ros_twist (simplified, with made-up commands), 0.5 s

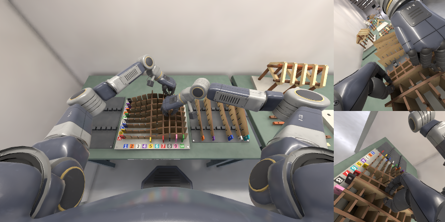R 425 -15 135, 11 1 -99, 2 100 1, 13, tips 15 33 124, 24 61 126, 6 61 125, -10 40 65, -21 39 58. L 559 -15 135, -4 -2 -100, 0 100 -2, 0, tips 15 -38 124, 16 -53 125, 6 -45 63, -10 -43 56, -22 -41 51. Base. Head 0 57. Camera 104 -1 664, 54 0 -84, 0 -100 0

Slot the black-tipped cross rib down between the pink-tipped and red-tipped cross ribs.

right_twist: {linear: {x: -0.059, y: -0.005, z: 0.034}, angular: {x: -0.02, y: -0.04, z: 0.03}}
right_gripper: {position: 0.006}
right_thumb: {thumb_x: 0.000, thumb_y: 0.009, thumb_z: -0.002}
right_index: {index_x: -0.001, index_y: -0.005, index_z: -0.002}
right_middle: {middle_x: 0.000, middle_y: -0.005, middle_z: -0.002}
right_ring: {ring_x: 0.000, ring_y: 0.000, ring_z: 0.000}
right_little: {little_x: 0.000, little_y: 0.000, little_z: 0.000}
left_twist: {linear: {x: 0.000, y: 0.000, z: 0.000}, angular: {x: 0.00, y: 0.00, z: 0.00}}
left_gripper: {position: 0.000}
left_thumb: {thumb_x: 0.000, thumb_y: 0.000, thumb_z: 0.000}
left_index: {index_x: 0.000, index_y: 0.000, index_z: 0.000}
left_middle: {middle_x: 0.000, middle_y: 0.000, middle_z: 0.000}
left_ring: {ring_x: 0.000, ring_y: 0.000, ring_z: 0.000}
left_little: {little_x: 0.000, little_y: 0.000, little_z: 0.000}
cmd_vel: {linear: {x: 0.000, y: 0.000}, angular: {z: 0.000}}
head: {pan: 0.00, tilt: 0.00}
